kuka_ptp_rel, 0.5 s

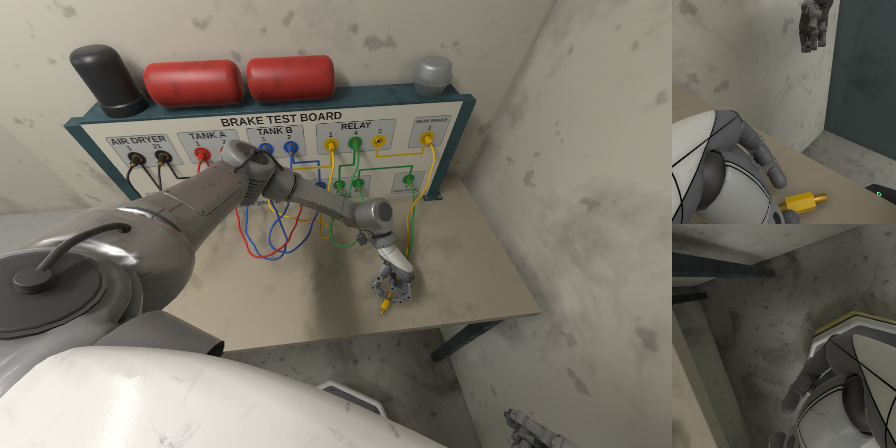R joints -45 52 2 128 -103 47 -70, 262 -263 100, 44 87 -24, 1 -27 -96, 9, tips 17 33 122, 18 69 124, 7 47 80, -11 44 71. L joints 63 32 -100 73 -42 52 116, 431 2 25, -53 6 -84, 11 99 0, 11, tips 16 -31 122, 18 -70 124, 7 -47 80, -11 -43 71. Torso joints 826. Base. Head 22 52. Camera 124 26 698, 57 23 -78, 37 -93 0

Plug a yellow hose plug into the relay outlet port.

R: PTP_REL {A1 0.02, A2 0.00, A3 -0.01, A4 -0.05, A5 0.04, A6 0.00, A7 -0.04}
L: PTP_REL {A1 -1.63, A2 -0.63, A3 -0.32, A4 -0.96, A5 -0.43, A6 -1.00, A7 -1.26}
